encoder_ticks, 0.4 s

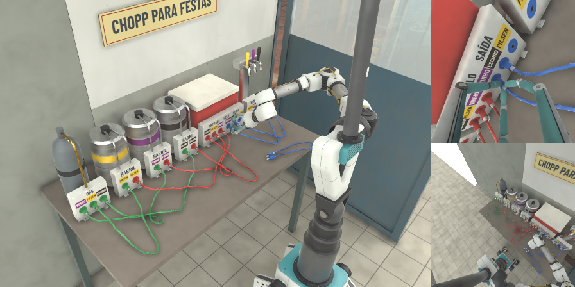R joints 98 44 -100 112 -139 69 84, 679 -122 855, 73 0 -69, -69 5 -73, 10, tips 0 -12 196, 10 6 198, -9 6 198. Torso joints 266. Base. Camera -389 1072 1973, 56 -56 -61, -70 -71 1
3163,2547,916,3327,469,2831,3003,10,0,-12,196,10,6,198,-9,6,198,266,0,0,2048

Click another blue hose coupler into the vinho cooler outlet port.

3126,2545,909,3364,293,2850,3090,0,0,-10,195,-8,-3,191,7,-3,191,266,0,0,2048
